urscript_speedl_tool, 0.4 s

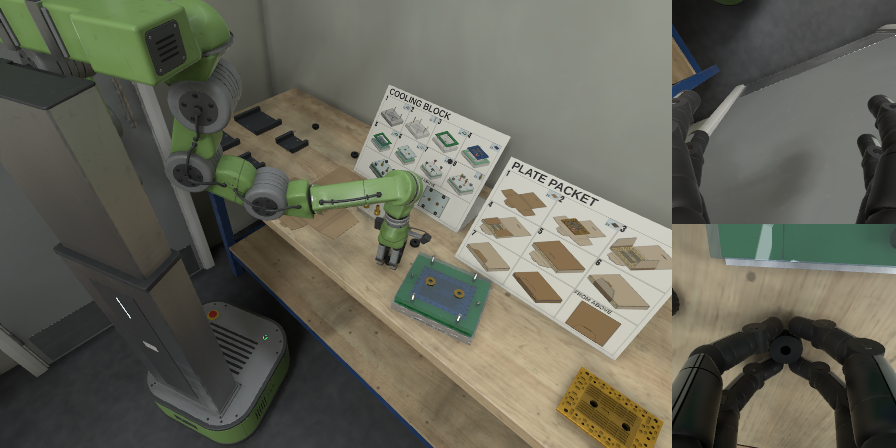R 149 816 671, 0 100 0, -44 0 -90, 3, tips 19 -8 147, 18 11 146, -18 11 147, -18 -8 147. L -847 841 1011, 0 100 0, -93 0 -36, 126, tips 18 74 147, 18 -74 147, -18 -74 147, -18 74 147. Base. Camera 832, 0 71 70, 100 0 0

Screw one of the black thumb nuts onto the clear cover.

speedl(in_tool([0.000, 0.000, 0.000, 0.00, 0.00, 0.00]), a=5) # right
rq_move(255) # right
set_thumb([0.000, -0.007, 0.001]) # right
set_index([0.000, -0.011, 0.000]) # right
set_middle([0.000, 0.007, 0.001]) # right
set_ring([0.000, 0.002, -0.001]) # right
speedl(in_tool([0.000, 0.000, 0.000, 0.00, 0.00, 0.00]), a=5) # left
rq_move(0) # left
set_thumb([0.000, 0.000, 0.000]) # left
set_index([0.000, 0.000, 0.000]) # left
set_middle([0.000, 0.000, 0.000]) # left
set_ring([0.000, 0.000, 0.000]) # left
set_base([0.000, 0.000, 0.000])
